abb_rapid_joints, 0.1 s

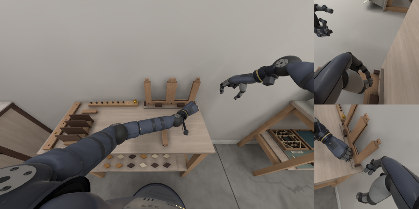R joints 100 50 -103 71 123 -58 -45, 638 -280 231, 1 0 -100, 54 84 0, 56, tips 15 11 125, 23 82 126, 6 82 125, -10 40 66, -22 39 59. L joints 46 6 -74 69 -36 -28 42, 663 -116 53, 82 -1 -57, -30 84 -45, 1, tips 16 -36 124, 16 -59 126, 7 -45 63, -10 -43 57, -22 -42 52. Torso joints 766. Base. Head 12 47. Camera 128 15 617, 67 14 -73, 21 -98 0
T_ROB_R: MoveAbsJ [100.0,49.8,-103.3,71.2,123.0,-58.0,-44.9], vmax, fine, tool0;
T_ROB_R: g_MoveTo 55.9;
T_ROB_R: Set_thumb [15.1,11.3,124.7];
T_ROB_R: Set_index [23.4,82.0,125.6];
T_ROB_R: Set_middle [6.5,82.3,125.4];
T_ROB_R: Set_ring [-9.8,39.9,65.8];
T_ROB_R: Set_little [-21.6,39.5,59.3];
T_ROB_L: MoveAbsJ [46.2,5.9,-74.3,69.0,-35.6,-28.0,42.0], vmax, fine, tool0;
T_ROB_L: g_MoveTo 1.3;
T_ROB_L: Set_thumb [15.8,-35.6,124.0];
T_ROB_L: Set_index [15.8,-58.6,125.5];
T_ROB_L: Set_middle [6.7,-45.2,63.2];
T_ROB_L: Set_ring [-10.4,-43.2,56.5];
T_ROB_L: Set_little [-22.1,-41.6,51.5];
Set_torso [765.7];
Set_base [0.0,0.0,0.0];
Set_head [12.0,47.0];

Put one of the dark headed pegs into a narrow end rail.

T_ROB_R: MoveAbsJ [99.9,49.7,-103.3,71.1,123.0,-58.0,-44.9], vmax, fine, tool0;
T_ROB_R: g_MoveTo 56.3;
T_ROB_R: Set_thumb [15.2,10.8,124.7];
T_ROB_R: Set_index [23.4,82.4,125.6];
T_ROB_R: Set_middle [6.5,82.6,125.4];
T_ROB_R: Set_ring [-9.9,40.0,65.6];
T_ROB_R: Set_little [-21.4,39.3,58.8];
T_ROB_L: MoveAbsJ [47.8,3.9,-76.1,62.9,-38.5,-22.4,40.9], vmax, fine, tool0;
T_ROB_L: g_MoveTo 0.0;
T_ROB_L: Set_thumb [16.8,-45.5,121.2];
T_ROB_L: Set_index [17.3,-48.8,122.5];
T_ROB_L: Set_middle [6.6,-45.4,62.9];
T_ROB_L: Set_ring [-10.7,-43.4,56.1];
T_ROB_L: Set_little [-21.8,-41.5,51.4];
Set_head [12.1,47.0];
